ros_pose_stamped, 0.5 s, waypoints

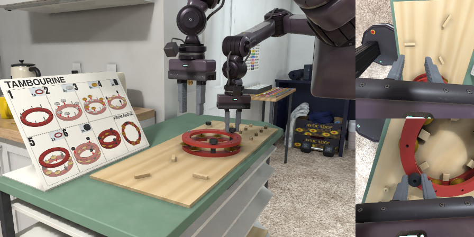R 404 -100 68, 0 0 -100, 84 54 0, 24. L 381 244 195, 0 0 -100, 99 -12 0, 40. Base. Camera 24 887 334, 51 -83 -22, -85 -52 0
right_pose: {position: {x: 0.4045, y: -0.1005, z: 0.0677}, orientation: {x: -0.481, y: -0.877, z: -0.001, w: 0.000}}
right_gripper: {position: 0.0243}
left_pose: {position: {x: 0.3811, y: 0.2444, z: 0.1951}, orientation: {x: 0.748, y: 0.664, z: 0.000, w: 0.001}}
left_gripper: {position: 0.0398}
base: {forward: 0.0000, left: 0.0000, turn_left: 0.000}

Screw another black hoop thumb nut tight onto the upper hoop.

right_pose: {position: {x: 0.4047, y: -0.1002, z: 0.0660}, orientation: {x: -0.854, y: -0.521, z: 0.000, w: 0.000}}
right_gripper: {position: 0.0149}
left_pose: {position: {x: 0.3813, y: 0.2444, z: 0.1951}, orientation: {x: 0.748, y: 0.663, z: 0.001, w: 0.000}}
base: {forward: -0.0001, left: -0.0004, turn_left: 0.000}
